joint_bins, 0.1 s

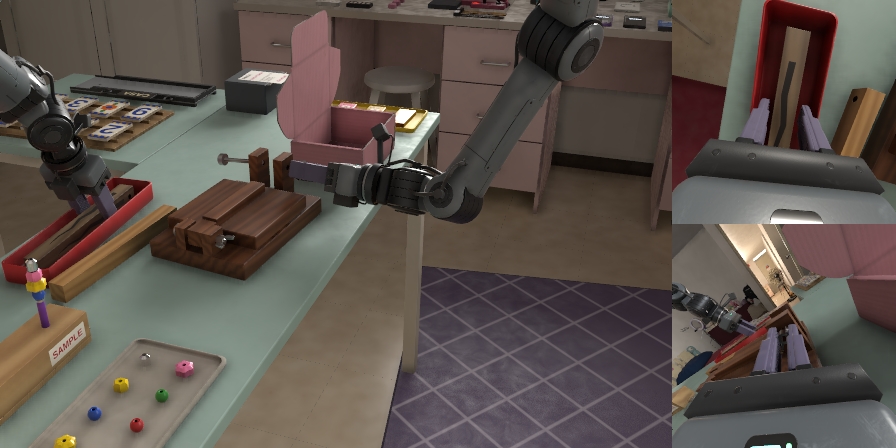R joints 26 15 -114 54 62 13 -97, 397 36 85, 66 75 0, 69 -61 -39, 15. L joints 13 52 -42 77 -37 -15 -133, 449 388 29, 34 -21 -92, -53 -85 0, 41. Torso joints 727. Base. Camera -801 286 624, 86 -22 -47, -26 -97 -1

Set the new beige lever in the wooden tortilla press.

128 128 128 128 128 128 128 0 128 131 129 133 126 127 131 131 128 128 128 128
